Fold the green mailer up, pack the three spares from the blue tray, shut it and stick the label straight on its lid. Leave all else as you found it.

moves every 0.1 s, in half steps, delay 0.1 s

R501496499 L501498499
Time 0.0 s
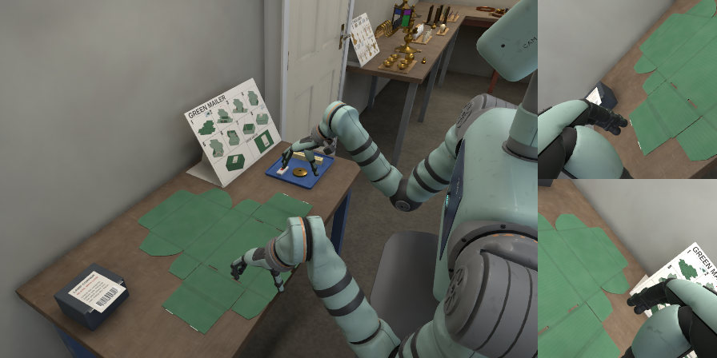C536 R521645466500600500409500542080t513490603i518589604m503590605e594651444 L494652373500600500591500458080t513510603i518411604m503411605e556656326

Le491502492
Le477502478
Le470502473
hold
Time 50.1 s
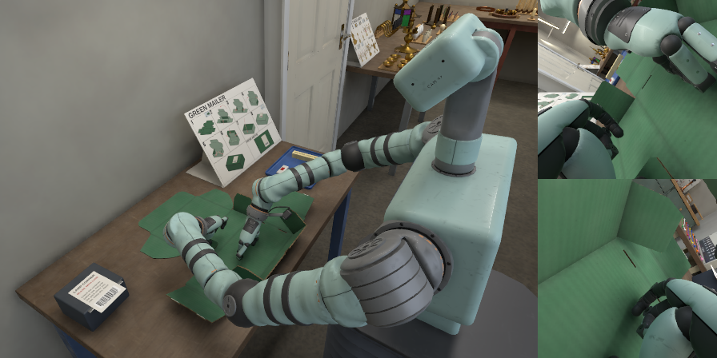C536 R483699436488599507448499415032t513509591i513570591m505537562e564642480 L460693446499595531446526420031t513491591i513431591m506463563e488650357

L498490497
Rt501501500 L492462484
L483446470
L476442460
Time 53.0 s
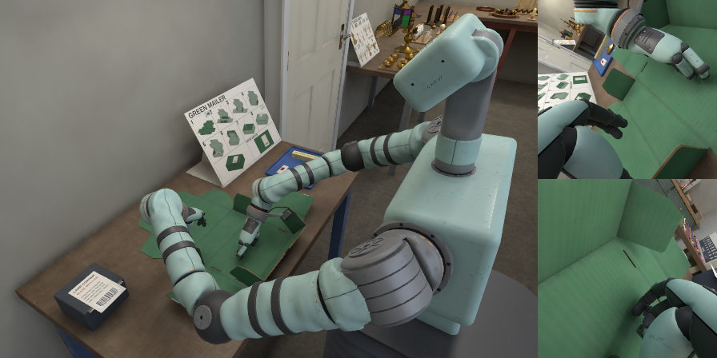C536 R482699436488599507448499415031t513509591i513569591m505537562e564642480 L446672428482598511448500414080t513510604i518412605m503416605e477641344

hold
hold
Rt499500500 L499510498499500498500t500496501i500505501m500505500
L497522495499502498500i500505501m500505500
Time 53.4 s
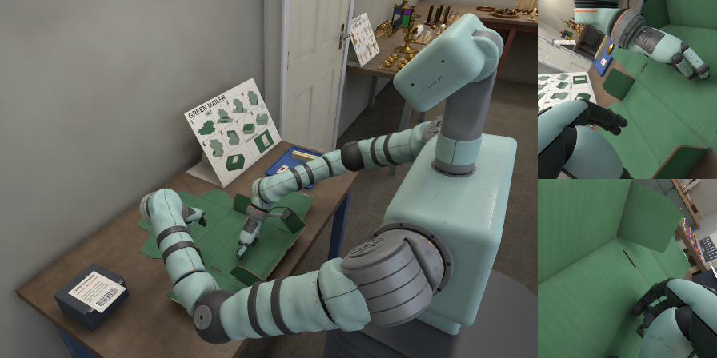C536 R482699436488599507447499415031t513509591i513569591m505537562e564642480 L446672428482598511448500414080t513510603i518411604m503411605e477641344

L497530492t500495501i500505501m500505500
L497532492t499494500i500505500m500505500
L498526497t499494500i500505500m500505500
L500520500t500495500i500504500m500505500
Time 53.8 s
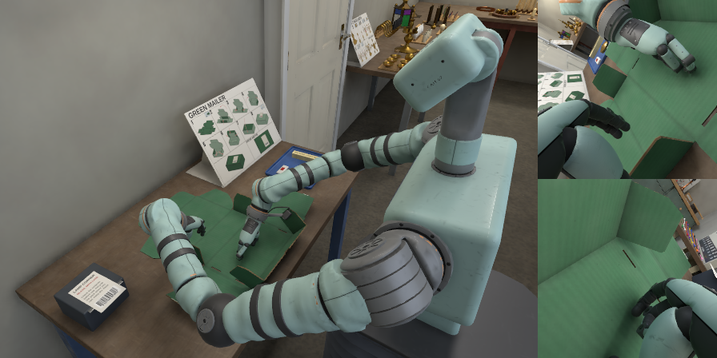C536 R482699435488599507447499415031t513509591i513569591m505537562e564642480 L445679426483598511447500415072t513503605i517419606m504418605e478643344

L501518502t500495500i500504500m500505500
L500518500t500495500i500504500m500505500
Ri500498501 Lt500495500i500504500m500505500
L502502499t500495500i500504500m500505500
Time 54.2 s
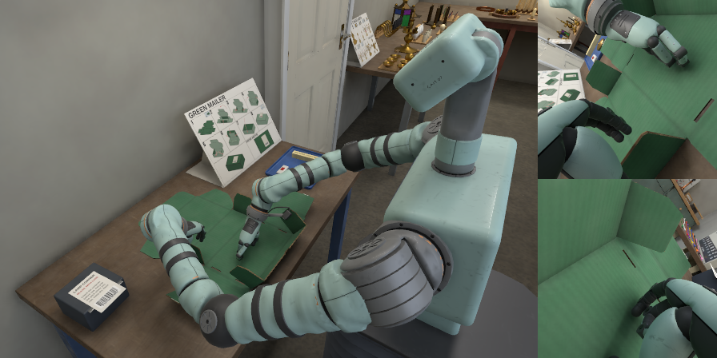C536 R482699435488599507447499415031t512509591i513569591m505537562e564642480 L445683426483598511447500415060t513497604i517424605m504424605e479644344

Lt500495500i500504500m500505500
Lt500495500i500504500m500505500
L501498502t500496500i500504500m500505500
Lt500496500i500504500m500505500
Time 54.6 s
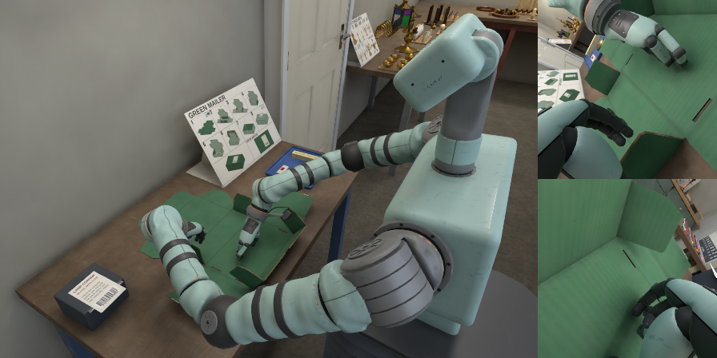C536 R482699435488599507447499415031t512509591i513569591m505537562e564642480 L445683426483598511447500415049t513491605i517429605m504430605e479645344

Lt500496500i500505500m500505500
Lt500496500i500505500m500505500
Lt500496500i500505500m500505500
Lt500496500i500505500m500505500
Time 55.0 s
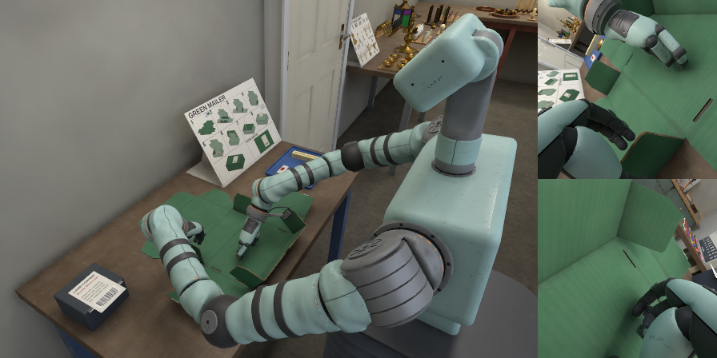C536 R482699436488599507447499415031t512509591i513569591m505537562e564642480 L445683426483598511447500415039t513487604i517435605m504436605e479645344

Lt500496500i500505500m500505500
Lt500496500i500505500m500505500
Lt500496500i500506500m500505500
Lt500496500i500506500m500505500
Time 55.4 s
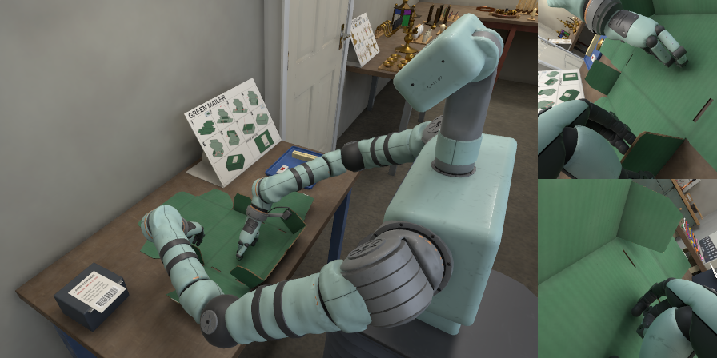C536 R482699436488599507447499415031t512509591i513569591m505537562e564642480 L445683426483598511447500415029t513483605i517441605m504442605e479645344

Lt500496500i500506500m500505500
Lt500495500i500506500m500505500
Rt499501500 Lt500495500i501506500m500505500
Lt500495500i501506500m500505500
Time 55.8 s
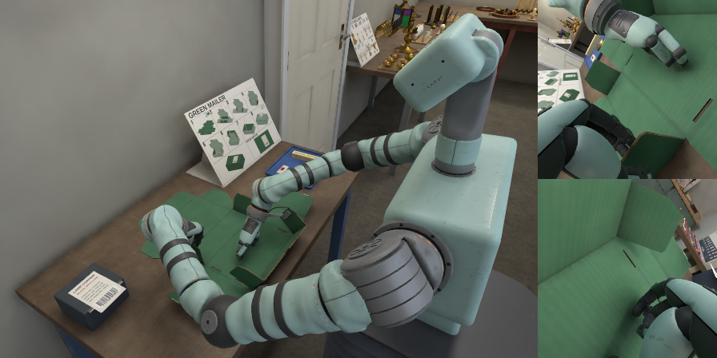C536 R482699436488599507447499415031t512509591i513569591m505537562e564642480 L445683426483598511447500415017t513478605i517448606m504448605e479645344

Lt500495500i500506500m500505500
L500498500t500495500i500506500m500505500
Lt500495500i500506500m500505500
Rt499500500 Lt500495500m500505500
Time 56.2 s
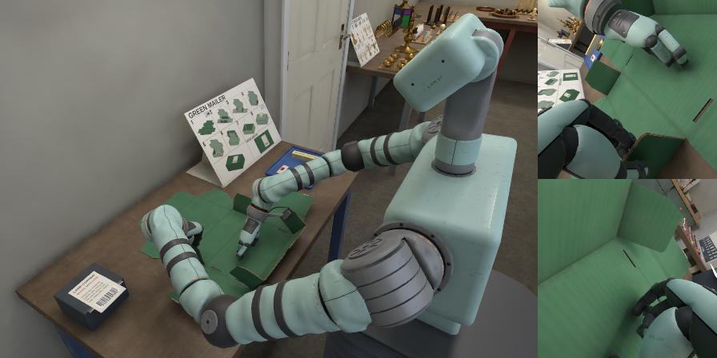C536 R482699436488599507447499415031t512510591i513570591m505537562e564642480 L445683426483598511447500415005t513472605i518455606m504454606e479645344

Lt500495500
Lt500492497i499507497m500503498
L502498499t502477489i498516492m500507495
L506498498t505464478i497524486m501511492
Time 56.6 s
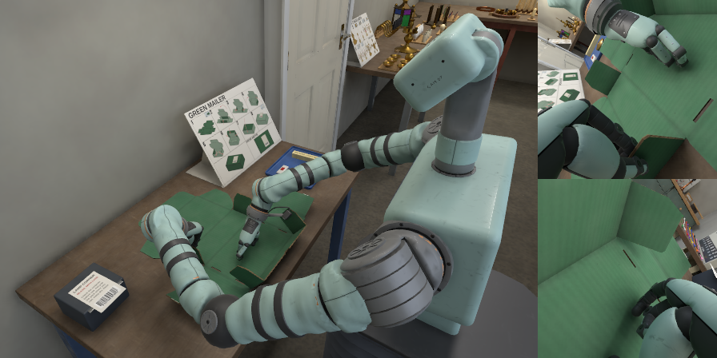C536 R482699436488599507447499415031t512509591i513570591m505537562e564642480 L445683426483598511447500415000t513470605i518459605m504458605e479645344

L508496497t506461475i497526484m501511493
Ri501498501 L514494493i497527483
L524492489m502511494e508514487
L532494486
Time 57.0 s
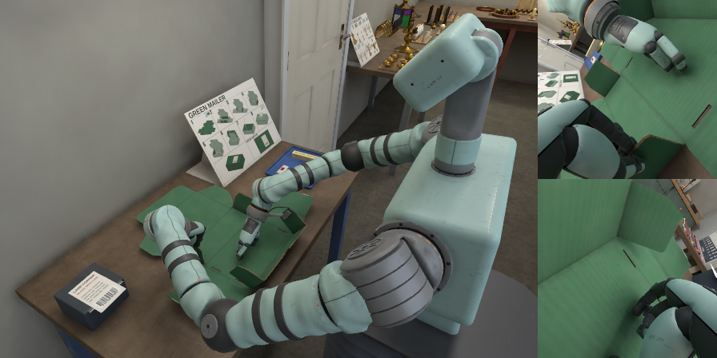C536 R482699436488599507448499415031t513509591i513570591m505537562e564642480 L447682425482598511447500415000t512468604i517459605m503459604e480645343

L538496485
Ri500498501 L538502482
L540508481
L540514481
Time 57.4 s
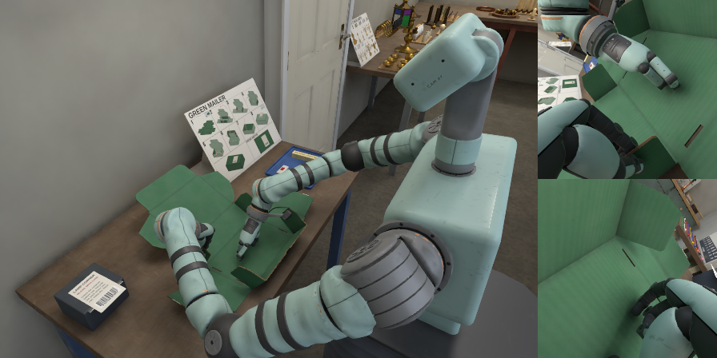C536 R483699435488599507448499415031t512510591i514569591m505537562e564642480 L454681422482598512448500415000t511468604i517459605m503459604e482649337

L536520481
L531526482
L525530484
Ri499498501 L520532487
